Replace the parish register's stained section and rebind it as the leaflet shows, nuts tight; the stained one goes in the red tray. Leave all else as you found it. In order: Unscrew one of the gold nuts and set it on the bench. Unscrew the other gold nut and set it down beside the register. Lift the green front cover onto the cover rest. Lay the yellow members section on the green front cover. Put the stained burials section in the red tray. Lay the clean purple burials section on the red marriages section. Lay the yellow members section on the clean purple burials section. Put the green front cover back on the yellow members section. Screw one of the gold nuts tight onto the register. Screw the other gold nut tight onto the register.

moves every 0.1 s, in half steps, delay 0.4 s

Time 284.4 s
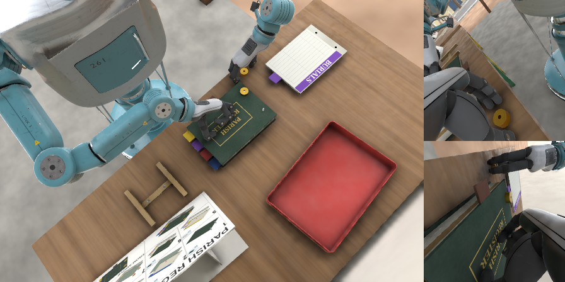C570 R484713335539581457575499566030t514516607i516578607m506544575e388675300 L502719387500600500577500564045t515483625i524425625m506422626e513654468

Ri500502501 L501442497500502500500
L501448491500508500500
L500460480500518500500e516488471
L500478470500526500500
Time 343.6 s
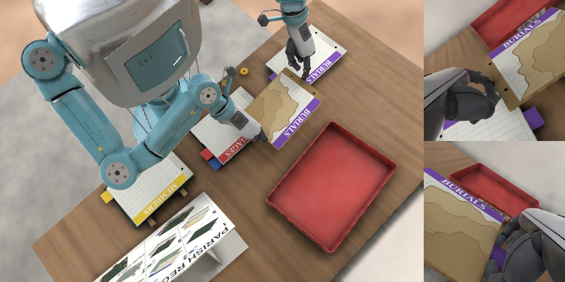C570 R505710331514598514571500429013t515528606i517568607m506545563e423686301 L535703383476597505428479566000t533422594i528390621m505460564e544643468

R506494510496496495500 L489500494492508497500
R507492506492496490500 L492502490489508494500
R521492483492498490500 L503502466490510496500
R534496453 L517502438493510499500i512501499
R548498428 L528500412496508500500
R553498419499496498500 L534500401
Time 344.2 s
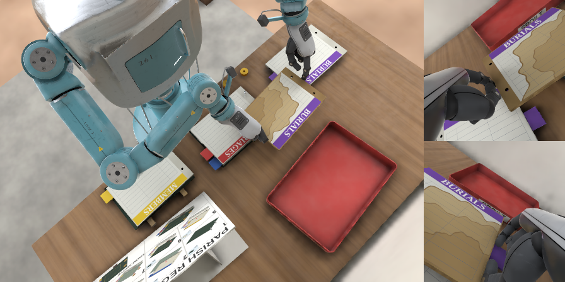C570 R505710331515598513571499430013t515528606i517568607m506545563e423686301 L535703383477597504427480565000t533422594i529391621m505460564e544644469

R555498414e507474491 L537500398e519474405
R557498413501496497500e512472493 L537500398e512478406
R557496413e522472500 L536498396496508500500e506486406
R558498415e528474505 L536498396i511502500e502494406
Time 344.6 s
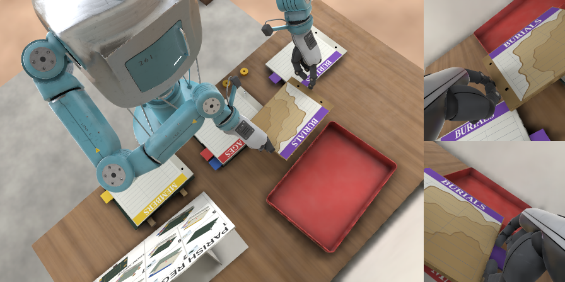C570 R510709320518598510571494430013t515528606i517568607m506545563e422684299 L540704373480598500426485566000t533422594i529390621m505460564e547641460

R556498416 L536498396e497502406
R555500418498496496500 L535502398496506500500e492506410
R543512438 L524516418i510502499
R531530465 L512532445i510501499
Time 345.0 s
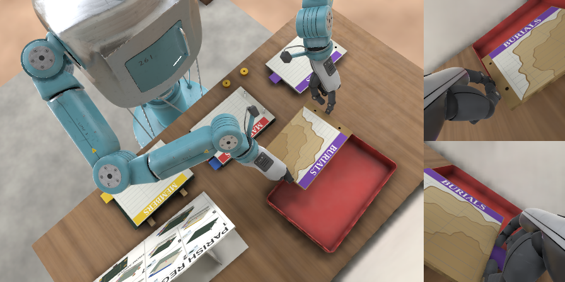C570 R520710300518598510572494431013t516528606i517568607m506545563e423679297 L550705353480598501426484566000t533422594i530390621m505460564e550637440

R521542489 L502544469i509501499
R513550505 L496550484
R509542511 L490542491
R509526511 L491528493i508501500
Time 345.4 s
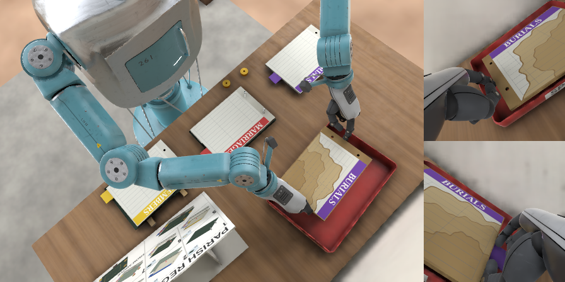C570 R529712282518598510573494431013t516528606i517568607m506545563e430674300 L559706334480598500425484565000t533422594i530391622m505460564e549638422

R508510510 L495512498
R506502508 L502502504
R505500507t506510497i502488495 L506498510
R503500503t505507498i501491496m500500501 L509498511e503496516
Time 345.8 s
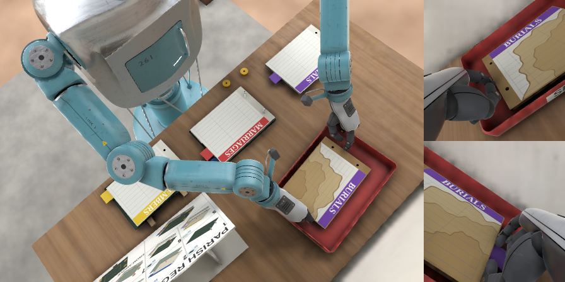C570 R531721279518598510573494431013t516528606i517568607m506545563e432677303 L560716332480598500425485565000t533422594i530390621m505460564e549643418

Rt505504499i501494497m500500502 Li505501500e500494506
Rt503503500i500495498m500500503 Li502501500
hold
Li500500499
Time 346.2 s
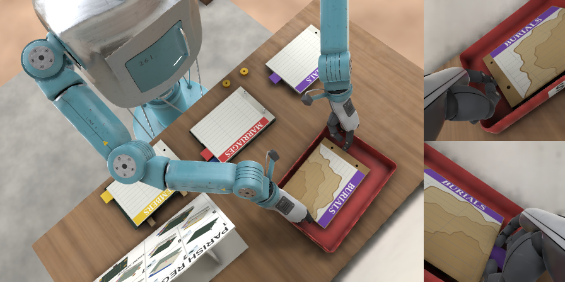C570 R531723279519598510573493432013t516528606i517568607m506545563e432678303 L561718333480598499426485566000t533422594i534390621m505460564e549645420

Rt502503499i500496498m500500501 Li499500500
Rt501501500i500499500m500499500 L500500500i498500500
Rt500499500i500501500m500500499 Li498501501
R500500500i500501500 L501500502i498501500
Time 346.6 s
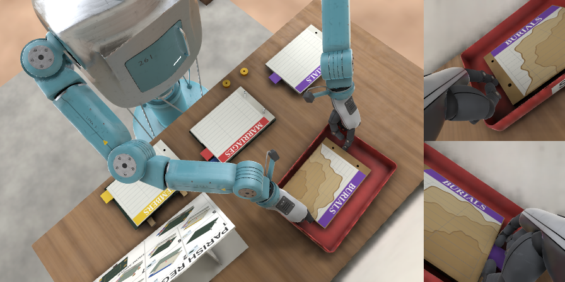C570 R531723279519598510573493432014t517527606i517568607m506545566e432677303 L562718334480598499427486567000t533422594i536391621m505460564e549644420

Rt500498500i500502500 Li498501500
Rt500497500i500502500 Li496500500
Rt499493501i499506500m500500502 Li496499500
Rt497490502i499506500m500499505
Rt496490501m500499507
Rt497492500
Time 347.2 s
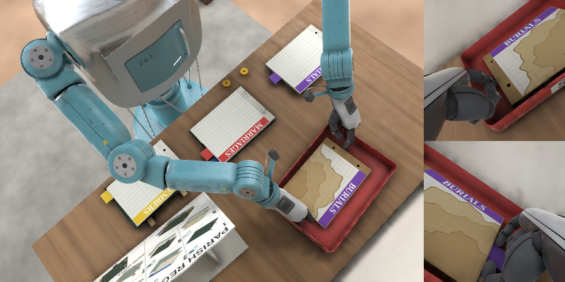C570 R531723279519598510573493432017t517525606i517570608m506545565e432677303 L562718334480598499428486568000t533422594i532391621m505460564e549644421

Ri500501500m500500504
Rt501496499
Rt502498499m500500502 L500498500
hold
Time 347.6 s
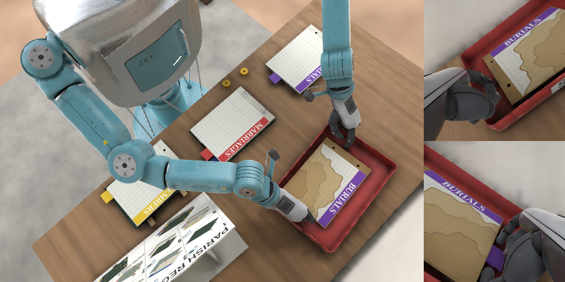C570 R531722279519598510573493432029t514516607i516576608m506544571e432677303 L562718334480598499428486568000t533422594i529390621m505460564e549644421

R499506498t502499499 L503498501
hold
R500500500t501499499 L503496501
R497482499t501500499 L500478500
R497460499 L501456502
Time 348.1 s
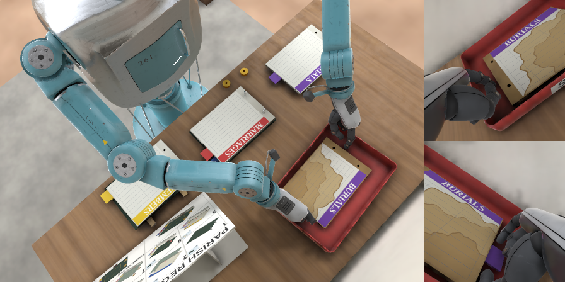C570 R531722279519598510573493432031t515515607i516577608m506544574e432677303 L562717334480598499428486568000t533422594i529390621m505460564e549644421

R491440504502502499500t500501499 L497440508499502503500
R483436516506502498500 L493438518497504503500
R462456544510506492500t499501500e450510469 L480458539495506509500
R441484571514510487500e428536467 L465482556491508515500
